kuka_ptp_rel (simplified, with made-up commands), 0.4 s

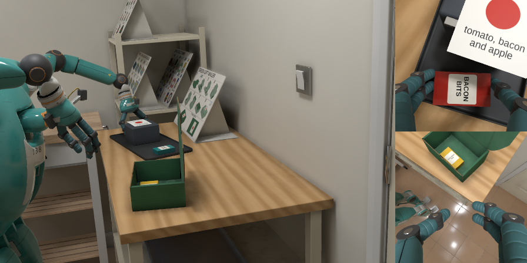R joints 80 118 -64 118 -55 66 -122, 374 -385 218, 29 32 -90, 76 -65 2, 36, tips 0 -27 146, 12 26 147, -12 26 147. L joints 54 102 -71 81 -47 56 -162, 411 558 26, 25 -30 -92, -77 -64 0, 89, tips 0 56 146, 12 -50 147, -12 -51 147. Torso joints 478. Base. Camera 625 -1536 539, 3 97 -25, 100 -5 -6

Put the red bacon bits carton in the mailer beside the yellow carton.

R: GRIP(35.6)
L: GRIP(68.5)
L: SET_thumb({thumb_x 0.0, thumb_y -22.2, thumb_z -1.2})
L: SET_index({index_x 0.0, index_y 16.5, index_z -1.4})
L: SET_middle({middle_x 0.0, middle_y 18.3, middle_z -1.4})
